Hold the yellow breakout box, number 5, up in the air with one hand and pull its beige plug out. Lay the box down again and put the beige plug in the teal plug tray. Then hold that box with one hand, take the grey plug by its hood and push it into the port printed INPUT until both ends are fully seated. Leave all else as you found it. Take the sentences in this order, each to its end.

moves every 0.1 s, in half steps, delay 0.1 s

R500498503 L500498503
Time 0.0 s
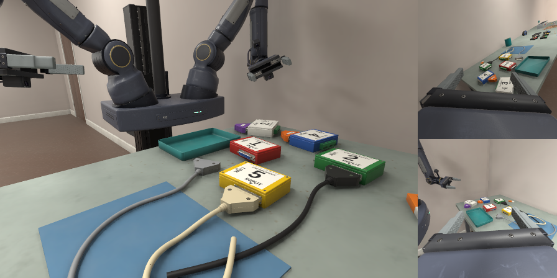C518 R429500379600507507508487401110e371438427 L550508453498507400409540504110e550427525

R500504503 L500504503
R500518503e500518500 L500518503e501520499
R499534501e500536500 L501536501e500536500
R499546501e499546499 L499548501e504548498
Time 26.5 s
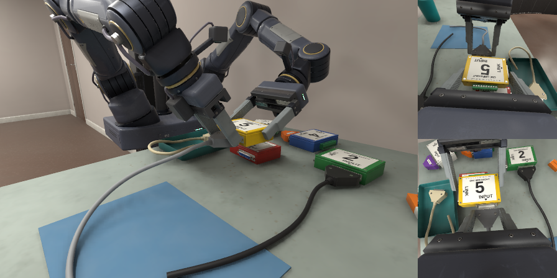C518 R507534357549581531554500416054e428468397 L518533369428553455447500584101e536468463

R518494516504490496500
R518496516
hold
R516494518501502496500 L480496498
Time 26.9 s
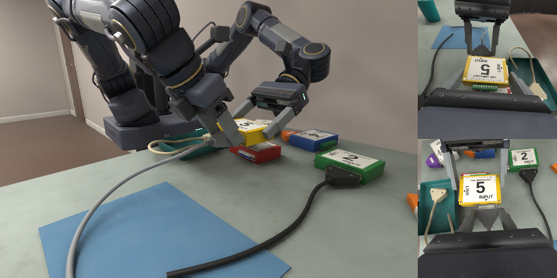C518 R508534357548581533557500418054e430470396 L518533369428553455447500585101e536468463

R518494519503510494500
R518494519504514496500 L479496497
R519496518504510496500
R519496518503506494500
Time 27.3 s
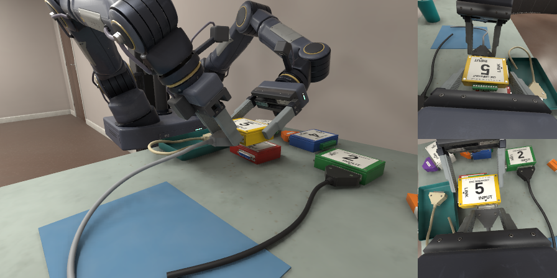C518 R508534358550582529551500414054e428467397 L518533369428553455447500585101e536468463

R521494519503500494500
R521494519503494494500
R520494516504488496500
R520496516504484496500 L479498497
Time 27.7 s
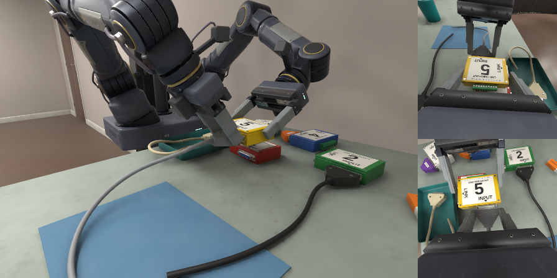C518 R508534358550582529551499414054e428466398 L518533369429553455446500584101e536468463

R519496518503486494500
R519494518503490494500
R519494518504496496500 L479496497
R519496518504500496500
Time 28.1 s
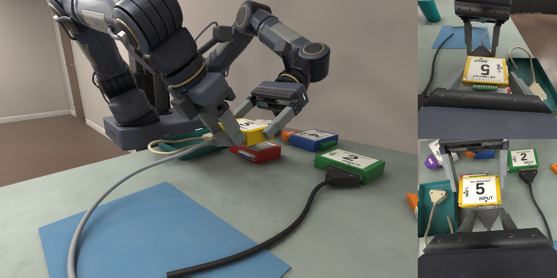C518 R509534358548582532557499418054e430469397 L518533369429553454446500584101e536468463

R518496519504506496500
R516494521503512494500
R516494518503510494500
hold
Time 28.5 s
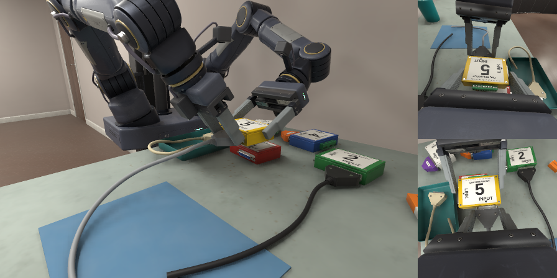C518 R509534358549582529552499415054e428467398 L518533369428553456447500585102e536468463

R519496515
R519496515504500496500
R519494515504494496500
R519494515504490496500
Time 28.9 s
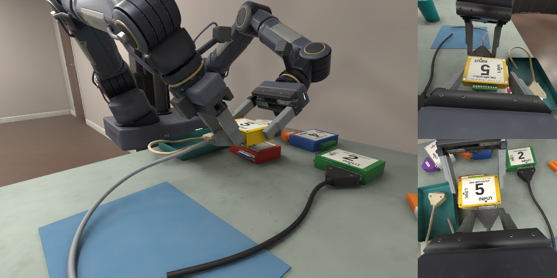C518 R509534358549582530552499415054e428467398 L518533369428553455447500585102e536469463

R518496516504490496500
hold
R513494515503498494500 L483496498
R512496514504500496500 L486496498499506501500
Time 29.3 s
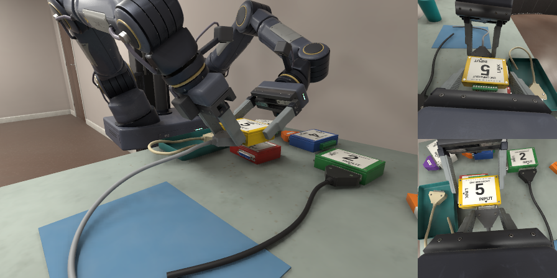C518 R509534358549582531554499416054e429468397 L518533369429553454446500584101e536468463

R506498511503502497500 L490498499499502501500
R502498507501502499500 L494498500
R499498504500502500500 L499498501499500501500
R499498501 L503498503500498500500
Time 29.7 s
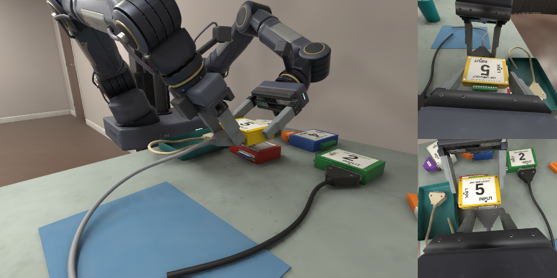C518 R509534358549582531554499416054e429468397 L518533369428553455447500585101e536468463

R497498500
R497498500
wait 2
L501498501
R499498501500500500518 L499498501
hold
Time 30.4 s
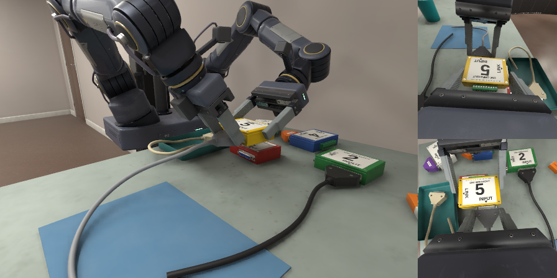C518 R509534358549581531554500416054e429468397 L518533369428553455447500585101e536468463

hold
hold
hold
hold
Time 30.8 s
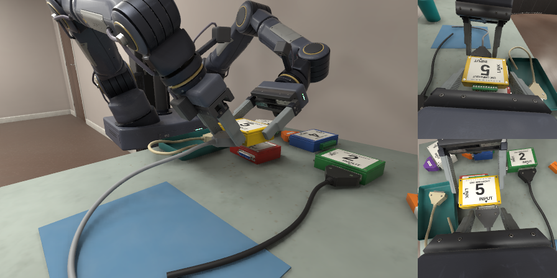C518 R509534358549581531554500416066e429468397 L518533369429554455446500584101e536468463

hold
R499492501 L500496503499502501500
R494484500
R488470495
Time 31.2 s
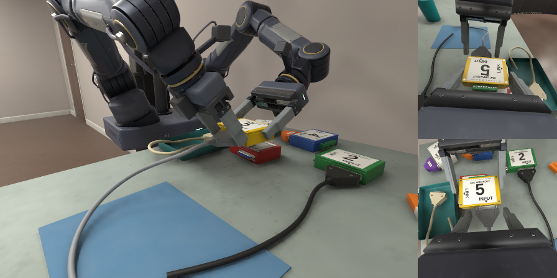C518 R509533358549581531554500416072e429468397 L518533369428553455447500585101e536468463

R478454491 L498498496
R461442492 L499500477499496501500
R445438492 L498502455499492501500
R433442493 L497504429499488501500
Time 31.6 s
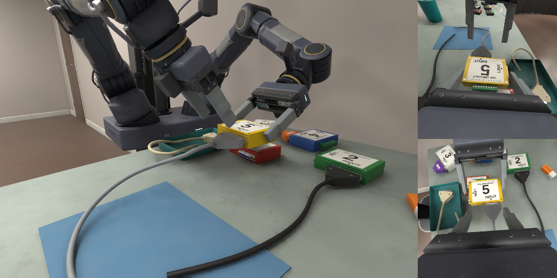C518 R502523356549581531554500416072e426465399 L518534365429553454445499584101e535470461

R432446494 L499510409499486501500
R450462498 L501524414499486501500
R473476500 L502538428499486501500
R489488503 L501546452497488500500
